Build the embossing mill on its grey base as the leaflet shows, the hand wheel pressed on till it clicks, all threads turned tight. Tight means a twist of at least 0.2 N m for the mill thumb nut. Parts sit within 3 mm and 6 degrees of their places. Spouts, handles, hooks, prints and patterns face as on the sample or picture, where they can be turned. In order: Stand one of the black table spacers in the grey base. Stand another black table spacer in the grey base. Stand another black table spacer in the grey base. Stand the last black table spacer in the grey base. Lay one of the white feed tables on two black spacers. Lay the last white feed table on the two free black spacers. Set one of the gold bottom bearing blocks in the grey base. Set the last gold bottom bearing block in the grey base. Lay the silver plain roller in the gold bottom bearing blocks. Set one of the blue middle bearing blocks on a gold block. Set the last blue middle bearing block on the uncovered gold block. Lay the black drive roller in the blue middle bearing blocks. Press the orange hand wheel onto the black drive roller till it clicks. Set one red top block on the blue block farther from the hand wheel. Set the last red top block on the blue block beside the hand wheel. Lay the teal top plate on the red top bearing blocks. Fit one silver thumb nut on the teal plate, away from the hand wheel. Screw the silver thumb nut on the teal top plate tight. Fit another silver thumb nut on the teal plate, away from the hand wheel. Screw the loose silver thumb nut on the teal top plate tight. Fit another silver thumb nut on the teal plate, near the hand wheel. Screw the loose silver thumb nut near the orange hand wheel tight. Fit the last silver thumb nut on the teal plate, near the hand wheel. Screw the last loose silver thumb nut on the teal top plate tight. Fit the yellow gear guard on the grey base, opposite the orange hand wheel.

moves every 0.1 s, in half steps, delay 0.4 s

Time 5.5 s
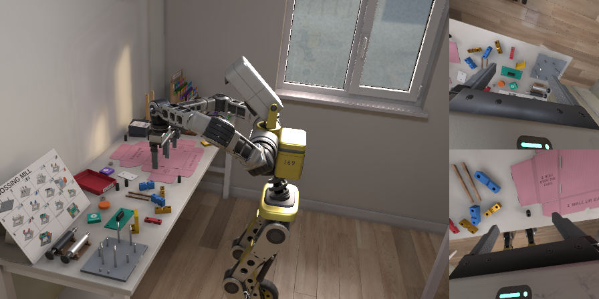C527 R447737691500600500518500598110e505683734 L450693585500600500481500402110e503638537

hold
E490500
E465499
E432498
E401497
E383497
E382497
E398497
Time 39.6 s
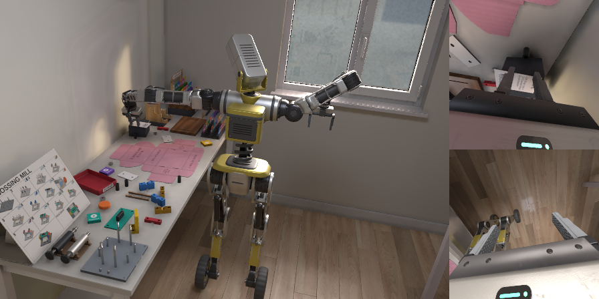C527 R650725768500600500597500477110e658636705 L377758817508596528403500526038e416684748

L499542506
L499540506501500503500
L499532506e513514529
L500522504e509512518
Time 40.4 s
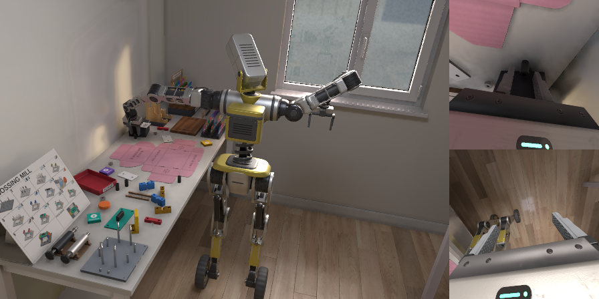C527 R650725769500600500597500477110e658636705 L377774818507596528404499527038e420685761

hold
hold
hold
hold
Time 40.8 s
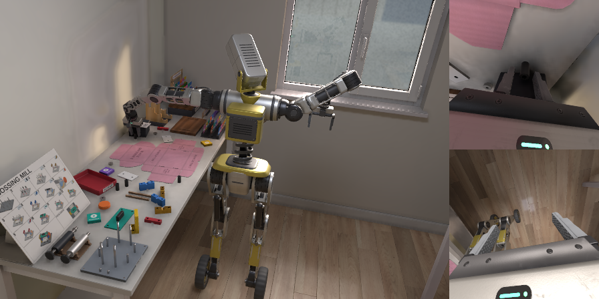C527 R650725768500600500597500477110e658636705 L377774818507596529404499527038e420685761

hold
L500492500
L499480497
L499462493
L500446491
L503432490499500497500e484486443
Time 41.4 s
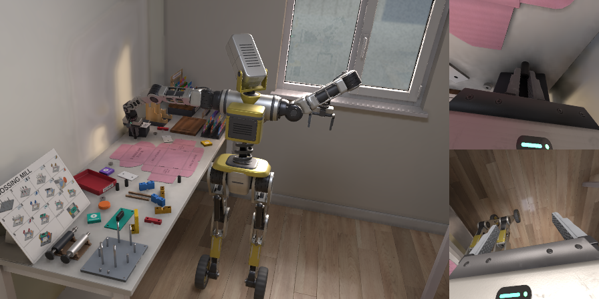C527 R650725769500600500597500477110e658636705 L377774818507596528404499527016e420685761

L504424488e487484445
L514430489e491486446
Re498500499 L530440495500500500500e494488450
L553452502
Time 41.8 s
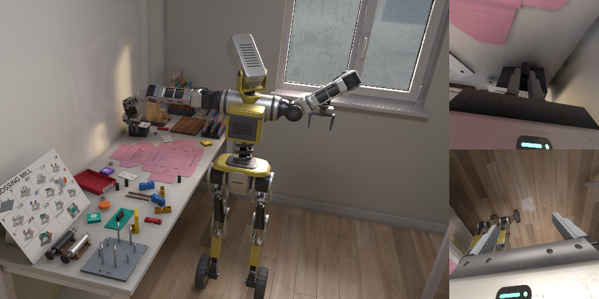C527 R650725768500600500597500477110e658636705 L377764817507595529404500527016e416682750

L571466506
L587476510500500500500
L597484513
L601488513
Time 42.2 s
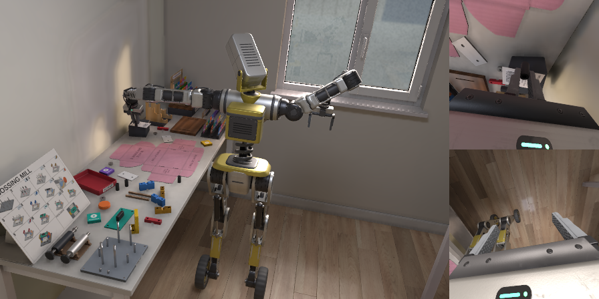C527 R650725768500600500597500477110e658636705 L382750815508596528404500526016e415679739

L601488513
L601486513
L601486513e499506506
L601488513
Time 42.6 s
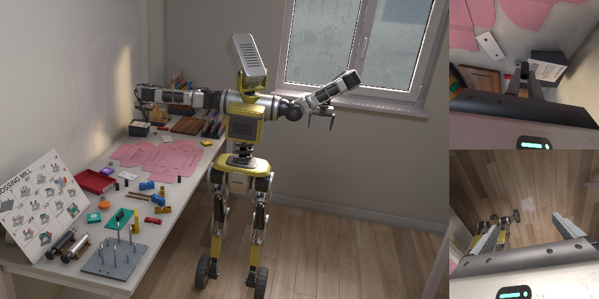C527 R650725768500600500597500477110e658636705 L398745817507596529403499526016e415677734

L597486513500498500500
L586488512
L572490509
L550494507
